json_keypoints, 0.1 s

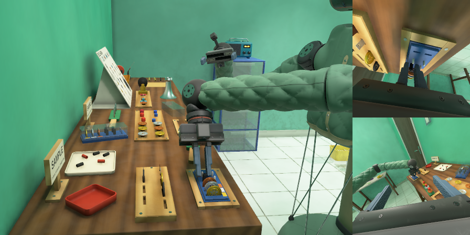R 596 -92 260, 38 92 -7, 90 -39 -19, 110. L 772 436 35, 3 58 -82, -100 5 0, 15. Base. Camera 962 1151 383, -16 -95 -27, -99 16 2
{"right": {"points": [549.9, -202.2, 268.9, 537.0, -66.4, 272.9, 654.2, -116.8, 247.7]}, "left": {"points": [767.8, 366.4, 133.0, 754.4, 436.5, 35.0, 789.1, 434.8, 35.1]}, "base": [0.0, 0.0, 0.000]}

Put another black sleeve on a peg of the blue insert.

{"right": {"points": [549.8, -202.4, 269.0, 536.9, -66.6, 272.9, 654.1, -117.0, 247.7]}, "left": {"points": [769.3, 355.9, 151.1, 756.5, 424.4, 51.8, 791.1, 423.5, 52.8]}}
